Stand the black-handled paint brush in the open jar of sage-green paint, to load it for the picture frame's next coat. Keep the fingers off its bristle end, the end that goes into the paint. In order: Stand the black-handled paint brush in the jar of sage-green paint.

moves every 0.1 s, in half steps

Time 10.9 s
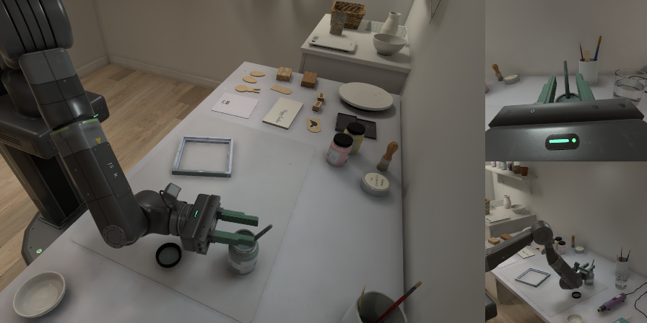C542 R512616328598493479479500402047e423534361

R453496511500500500540
R433494516500500500540
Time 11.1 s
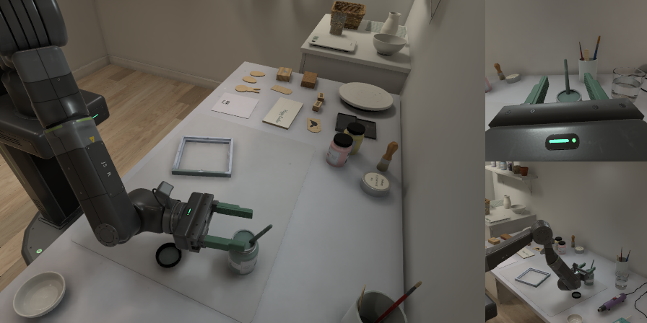C542 R508616329598494479479500402066e420532360

R424484520499500498540
R424472520499498498540
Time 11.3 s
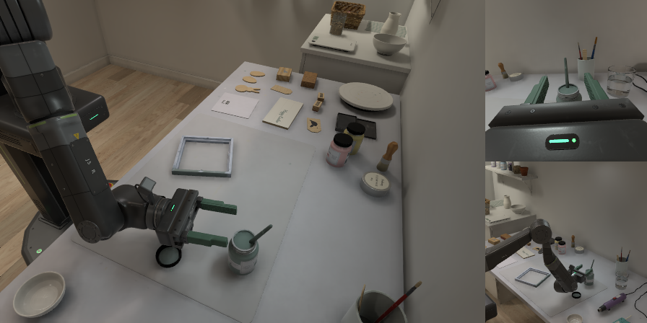C542 R499615331597493479479500402066e416529358

R436466519498498501540
R455464513500500500528
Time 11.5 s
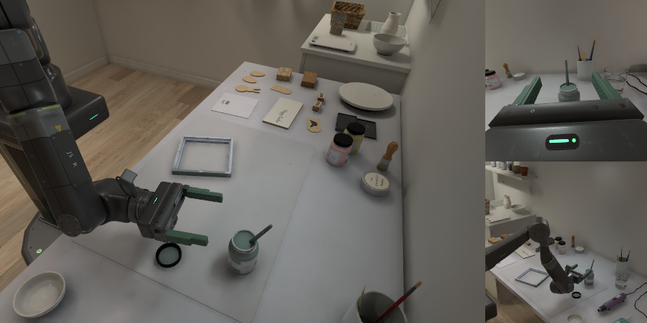C542 R492611333598493479479500402104e412524358

R477472508
R491486504
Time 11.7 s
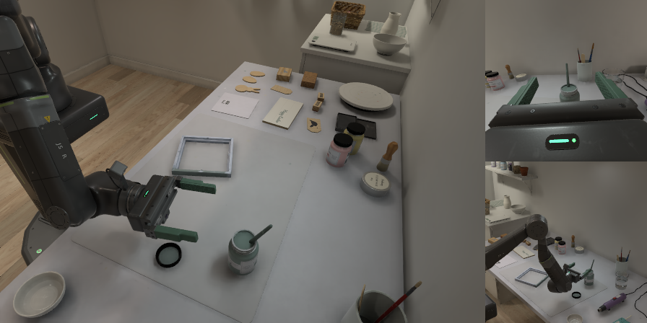C542 R489608333598493479479500402108e410521359

hold
hold
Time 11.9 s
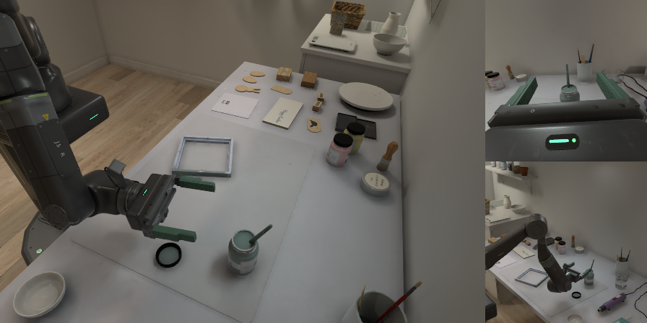C542 R489608333598493479479501402110e410521359

hold
hold
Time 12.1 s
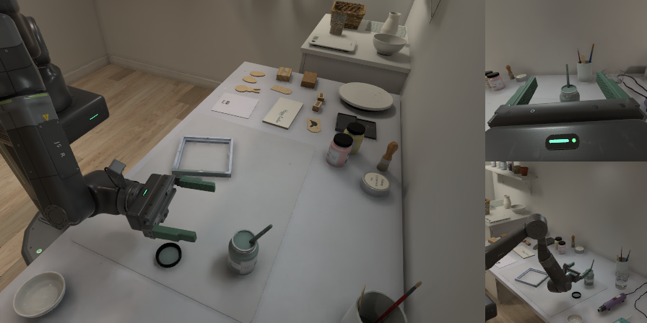C542 R489608333598493479479501402110e410521359

hold
hold
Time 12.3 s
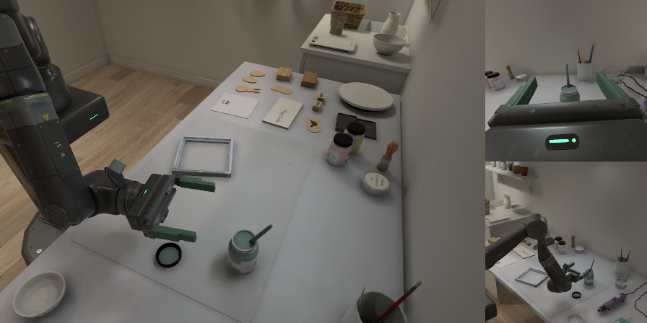C542 R489608333598493479479500402110e410521359

hold
hold
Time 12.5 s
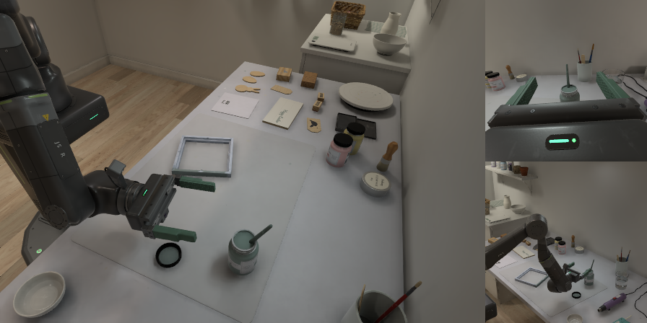C542 R489608333598493479479501402110e410521359

hold
hold
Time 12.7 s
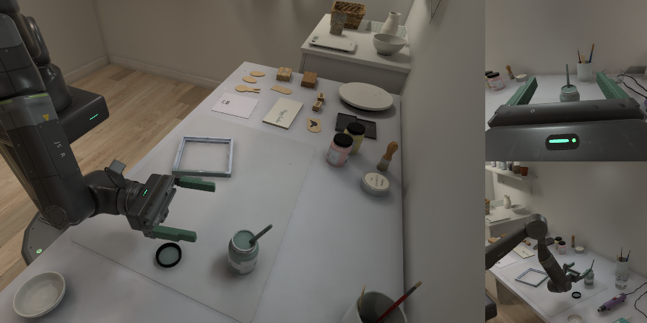C542 R489608333598493479479501402110e410521359

hold
hold
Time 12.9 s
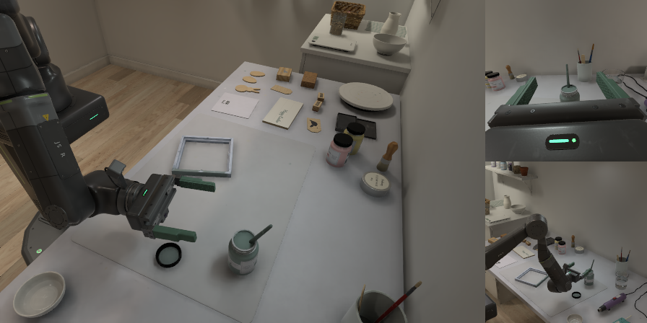C542 R489608333598493479479501402110e410521359

hold
hold
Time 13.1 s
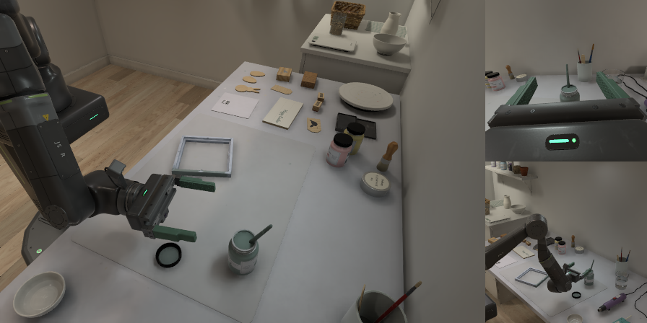C542 R489608333598493479479501402110e410521359

hold
hold
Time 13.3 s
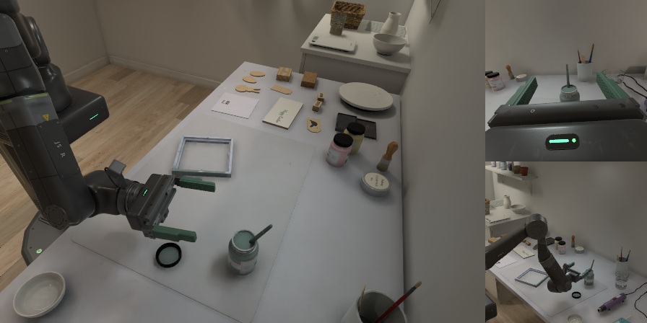C542 R489608333598493479479501402110e410521359

done
